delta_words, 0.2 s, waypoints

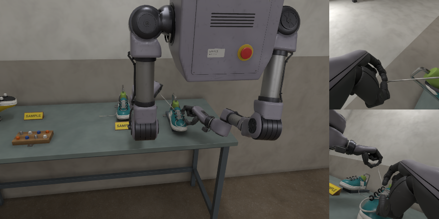R 116 592 1142, -72 53 45, -24 -80 55, 12, tips 16 28 109, 23 65 110, 5 43 74, -11 40 66, -27 38 59. L -24 498 1263, 19 52 83, -41 81 -41, 0, tips 16 -38 108, 21 -50 109, 5 -45 63, -12 -43 56, -28 -40 51. Base. Camera 1496, 1 43 90, 100 -3 0

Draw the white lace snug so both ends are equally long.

R right 7 up 8 away 33 tipnear 3 ccw 7 tipright 6 close 1t500500500i501500500m500500500r500500500l500500500 L left 6 up 6 away 3 tipaway 0t503493497i499510493m500500500r500500500l500500500 B500500500
